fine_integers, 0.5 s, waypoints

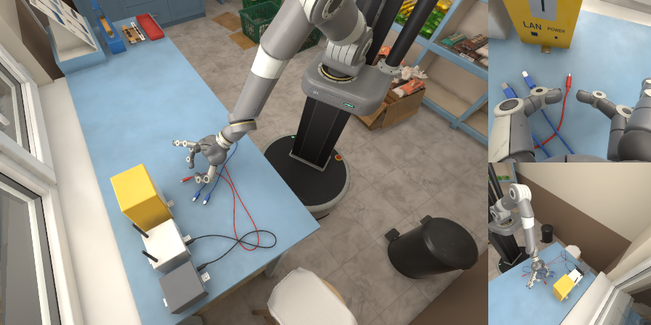R 608 -293 798, 56 -44 -70, -47 -87 16, 22, tips 0 -24 158, 30 124 157, 0 21 160, -30 124 158. Camera 896 117 1561, -46 -29 -84, -53 85 0
60773,-29271,79810,25671,-5603,9896,2239,0,-2428,15793,3034,12438,15702,0,2141,16033,-3034,12409,15755

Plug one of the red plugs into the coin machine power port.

63435,-31463,76563,25344,-6328,9432,2269,0,-2398,15864,3034,12384,15758,0,2152,16025,-3034,12440,15727
